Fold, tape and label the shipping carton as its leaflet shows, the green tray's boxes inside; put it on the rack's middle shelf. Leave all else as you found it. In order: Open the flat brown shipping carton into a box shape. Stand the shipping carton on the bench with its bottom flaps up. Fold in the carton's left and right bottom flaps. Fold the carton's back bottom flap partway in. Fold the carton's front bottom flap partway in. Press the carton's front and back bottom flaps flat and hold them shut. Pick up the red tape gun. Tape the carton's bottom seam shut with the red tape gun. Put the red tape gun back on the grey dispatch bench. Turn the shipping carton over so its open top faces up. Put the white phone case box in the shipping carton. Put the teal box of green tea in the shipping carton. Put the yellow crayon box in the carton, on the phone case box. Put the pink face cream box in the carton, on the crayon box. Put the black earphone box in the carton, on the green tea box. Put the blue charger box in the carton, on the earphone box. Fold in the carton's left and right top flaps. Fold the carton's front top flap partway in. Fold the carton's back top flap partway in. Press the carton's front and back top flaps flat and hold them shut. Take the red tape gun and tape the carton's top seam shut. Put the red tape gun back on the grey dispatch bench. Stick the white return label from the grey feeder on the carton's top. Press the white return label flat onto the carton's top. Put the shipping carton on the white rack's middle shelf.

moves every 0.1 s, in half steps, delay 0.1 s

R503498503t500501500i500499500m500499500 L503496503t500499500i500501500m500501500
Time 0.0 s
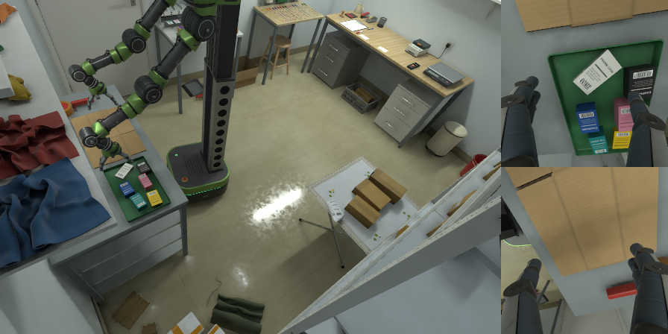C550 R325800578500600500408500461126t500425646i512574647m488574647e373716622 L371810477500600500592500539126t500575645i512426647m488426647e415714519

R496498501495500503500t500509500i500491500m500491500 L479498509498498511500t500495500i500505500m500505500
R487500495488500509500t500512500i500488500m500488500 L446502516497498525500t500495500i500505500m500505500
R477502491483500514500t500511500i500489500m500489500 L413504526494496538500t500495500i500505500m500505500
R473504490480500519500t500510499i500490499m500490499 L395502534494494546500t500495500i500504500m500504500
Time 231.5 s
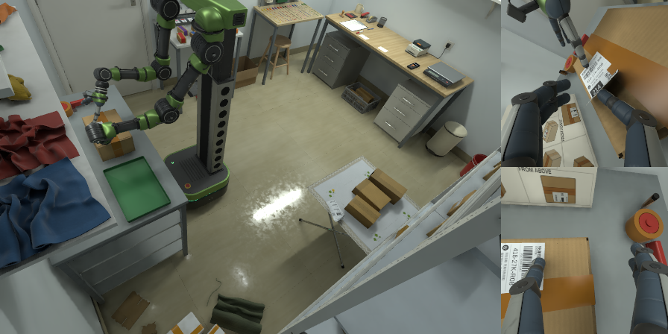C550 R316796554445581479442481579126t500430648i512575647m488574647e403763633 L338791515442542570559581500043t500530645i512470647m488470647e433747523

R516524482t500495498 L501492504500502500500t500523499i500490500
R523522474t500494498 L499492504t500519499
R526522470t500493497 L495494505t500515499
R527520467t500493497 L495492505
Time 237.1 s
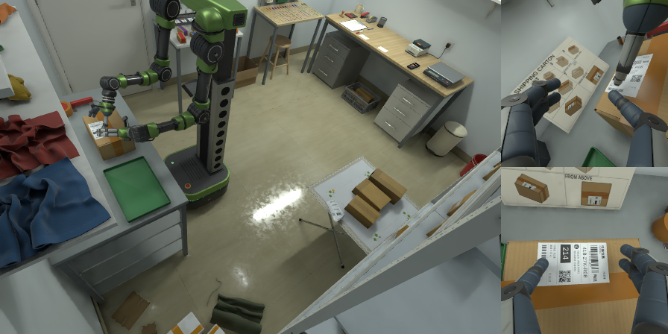C550 R333792534447581475440485578105t500436645i512558646m488558647e403763629 L356781505402521505517564575070t500544645i512457647m488457647e472764547

R487494550472496496500t500502500i500501500m500501500 L540514505540464497500
R486500548472496494500t500514502i500496500m500496500 L538514504540466497500
R488504548472496494500t500503500i500496500m500496500 L534518505542468497500
R488504548472496494500t500507500i500495500m500496500 L528518508543470499500
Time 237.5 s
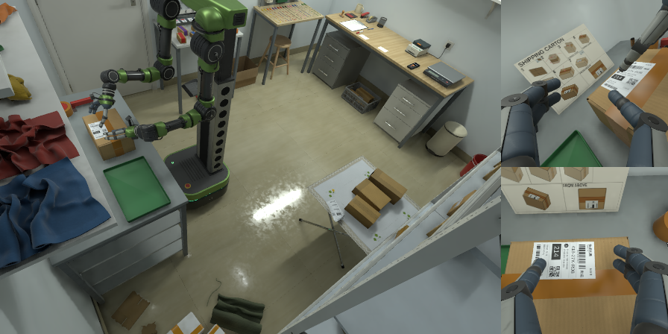C550 R330790541449578463438497578098t500435646i512550647m488551647e407764636 L362783506403523490502547588070t500544645i512457647m488457647e479764554

R489504550472496494500t500509499i500495500m500495500 L523520509545470498500
R489506550472496494500i500497500 L519522512546472496500
R489504550472496494500t500510499 L513522513546474496500
R491506549472496494500t500504500i500497500m500498500 L509524512546476496500
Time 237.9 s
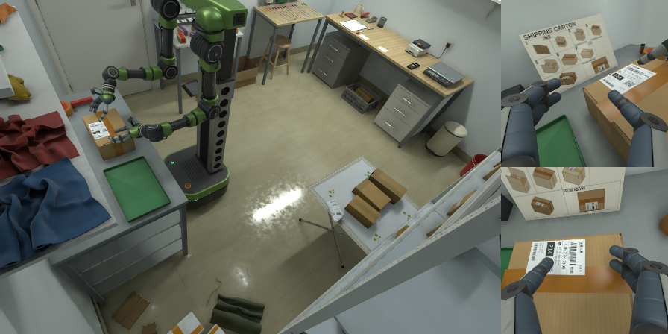C550 R329790548453573450436511576081t500446646i512544647m488544647e412764641 L366787507406528481488524596070t500544645i512457647m488457647e484764559

R488504548472496494500t500517500i500486499m500486499 L503528514548476495500
R490506547472496494500t500503500i500499500m500499500 L499530515548478495500
R488506548472496494500t500502500i500501500m500501500 L494532518550480495500
R488506548470496494500t500498499i500507500m500507500 L490532519550480493500
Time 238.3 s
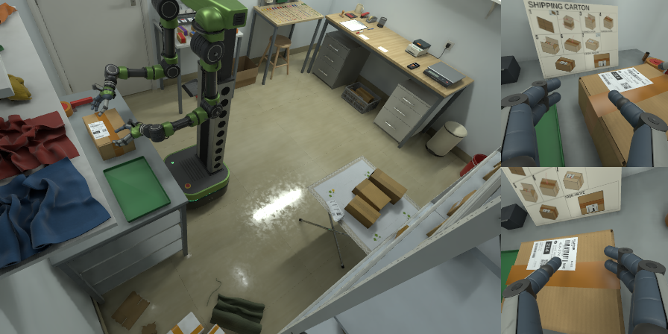C550 R327791555457566439435524572061t500458646i512536646m488536646e415764643 L367791509410536477475500597070t500544645i512457647m488457647e487763560

R490514545472496494500i500504500m500504500 L488532519550480493500
R495524540474496494500 L488532519550482493500
R501544524481498496500 L488532519550482493500
R506558509t500500501 L487530517548484493500
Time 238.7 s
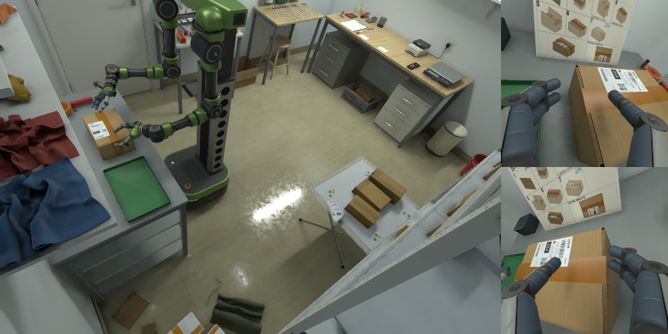C550 R325793562461557428434537565069t500456645i512542646m488543647e416764644 L365796511414546479465475590070t500544645i512457647m488457647e487763560

R508550500494500499500 L491522514536488494500
hold
hold
hold
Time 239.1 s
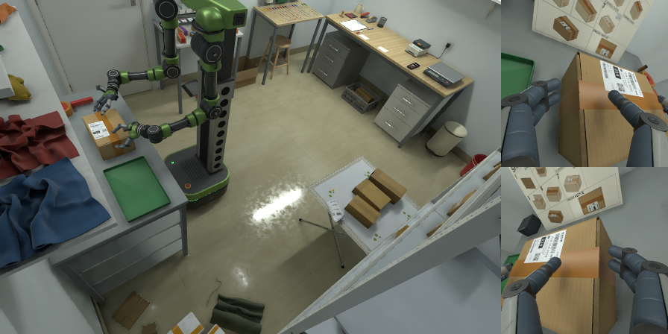C550 R326800563462554425434541563070t500456646i512543646m488543647e416764644 L363801514417553483457459580070t500544645i512457647m488457647e486764559

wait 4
R502498500 L502498502
hold
hold
L502498502
hold
L502498502
hold
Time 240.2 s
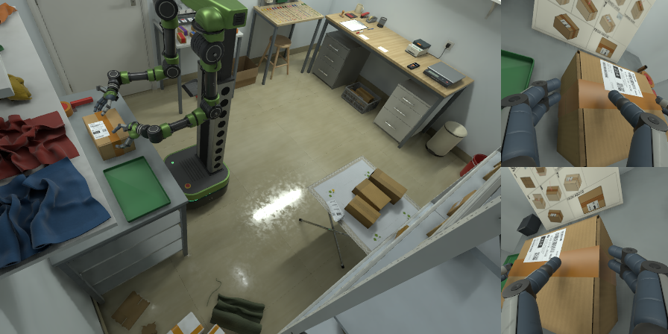C550 R326801563462554425434541563070t500456646i512543646m488543647e416764644 L363801514417553483457458580070t500544645i512457647m488457647e486764559

R502502502 L501502504
R506516501 L493516514
R512528497498502498500 L483530526500502500500
R516528490 L479530533
R520518481 L477518534
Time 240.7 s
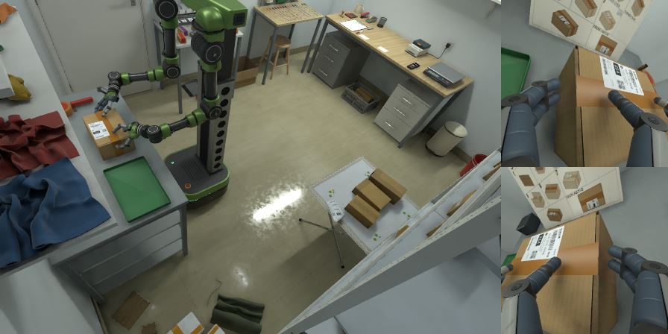C550 R327803562462553425435542563070t500456646i512543646m488543647e417764644 L362803516417553484457458580070t500544645i512457647m488457647e486764558

R521506477 L478508531
R523500474 L480500529
R520500479m500496500 L487500523m500503500
Rt500501499m500496500 Lt500497500i500504500m500505501
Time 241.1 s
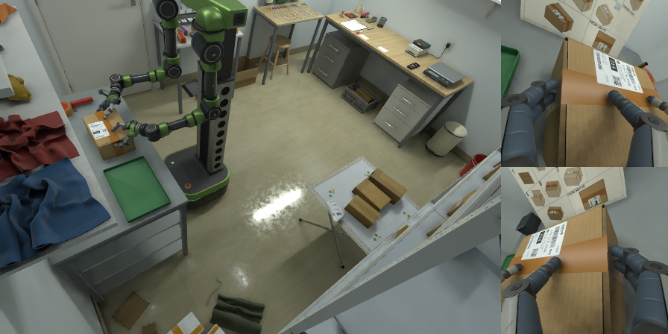C550 R329804560460553425435542564076t500456646i512546646m488552646e418764644 L359805520417553483457459580076t500544645i512454647m488449646e486764557

Rt500509499i500489500m500488501 L494504512502502502500t500489499i500512499m500514500
Rt500519497i500479499m500478501 Lt500480497i500522499m500523500
Rt500528493i500470497m500469499 Lt500472493i500530496m500532498
Rt500519496i500474498m500472500 Lt500480496i500525498m500528499
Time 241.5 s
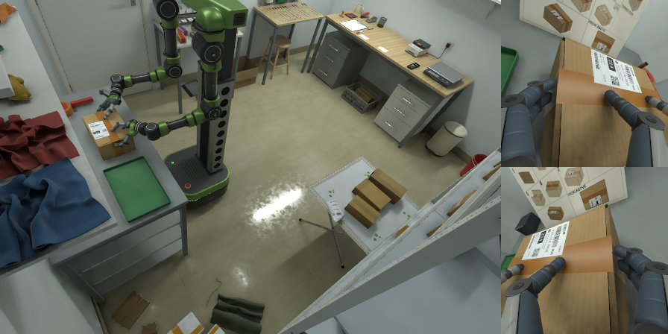C550 R330804559460553426435541564071t500464645i512549646m488555645e418764645 L358804521417553482457459580071t500537645i512452646m488446646e486764557

R508508492500496498500t500510499i500480499m500478501 Lt500489499i500520499m500522500
R508510490504496501500t500500501i500486500m500484501 L494508510497504497500t500498501i500514500m500517501
R510510490507496505500t500497501i500488500m500487501 L494508510492504494500t500501501i500512500m500514501
R510500490509496504500t500495501i500490500m500488501 L492500510t500504501i500510500m500513501
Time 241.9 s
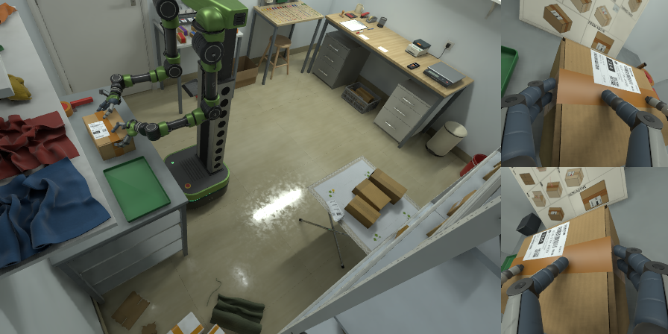C550 R330804559460553425435541564067t500468644i512549646m488554646e418764645 L359804521417553483457458580068t500534644i512452647m488446646e486764557

R510486490t500493501i500491500m500490501 L494484510494502493500t500506501i500509500m500512501
R508452490t500493501i500491500m500490501 L494452510t500506501m500511501
R508412490502498502500t500496501 L495412507t500505501i500509500m500510501
R508382492t500502500i500486500m500485501 L497382505498504500500t500499500i500512500m500514501
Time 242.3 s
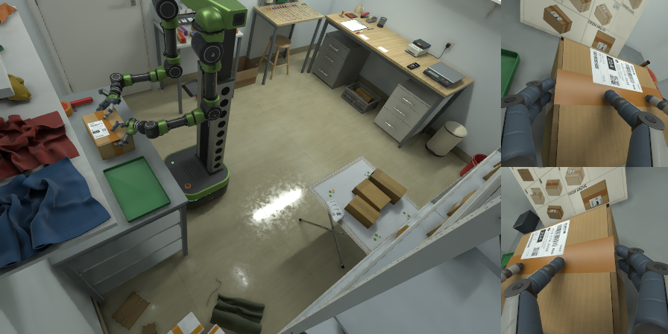C550 R330801558460556427435538565076t500461645i512551646m488557646e419764645 L358801521419555481456462581075t500539645i512450646m488445646e487764557

R513372493498500500500t500509499i500481500m500480501 L501372504t500493499i500516499m500518500
R512370491t500517497i500475499m500474500 L502370500t500485498i500522499m500524500
R509370486t500516497 L500370498t500482496i500526498m500527499
R508370482t500510498i500478499m500476500 L499370494t500487497i500524498m500525499
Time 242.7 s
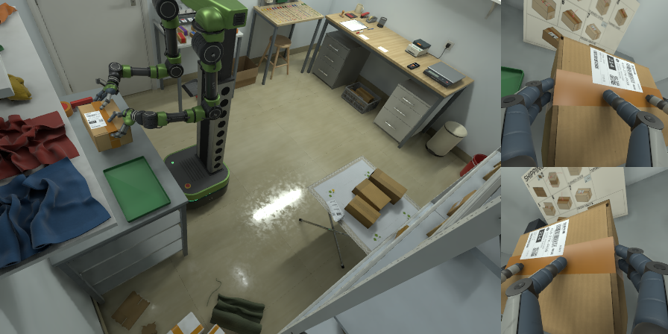C550 R330782558459555428435538566068t500467644i512550646m488555646e420764646 L358783521419555482456463582070t500534645i512450646m488444646e487764558

R510370479t500501500i500483499m500481500 L499370494t500497499i500519499m500521500
R511370477t500495501i500485499m500484500 L500370492t500503501i500516500m500518500
R515370476t500493502i500488500m500487501 L502370489498504500500t500506501i500514500m500515500
R514370472498500502500t500491501i500489500m500488500 L501370485t500508502i500512500m500514501
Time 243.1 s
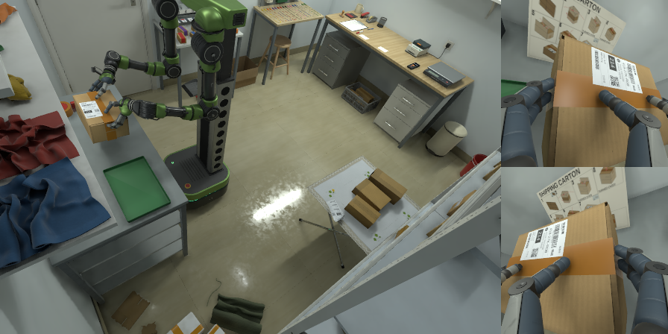C550 R330763556459555428435538566067t500469644i512550646m488556646e417764644 L358763518418555482456462582066t500531644i512450646m488445646e484764556

R515370468t500493501i500490501m500489501 L502372481t500508501i500510500m500512500
R514370464498500500500t500491501i500490501m500484501 L501372477500504502500t500509501i500507500
R514372462i500488501m500481501 L504374472i500509501m500515501
R516374460t500496500i500486500m500478500 L506374470i500511501m500518501
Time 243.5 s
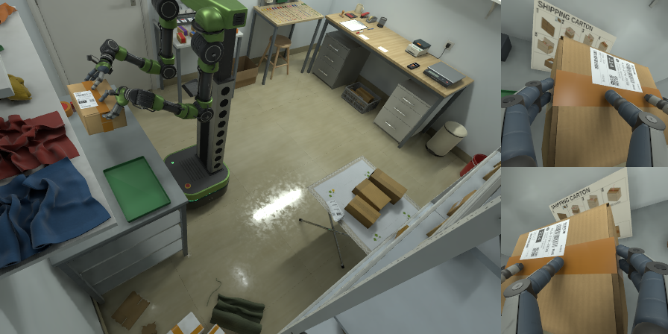C550 R331744552458555428436537567079t500458646i512552646m488557646e410764640 L359744514418555483457463583077t500541645i512449646m488444646e475764551

R517380457i500484500m500476500 L505380468t500502500i500514500m500522500
R515410466i500483500m500474500 L505410478i500515500m500524500
Ri500483499m500473499 Li500517500m500527500
R512474489i500482499m500471498 Li500518500m500529499
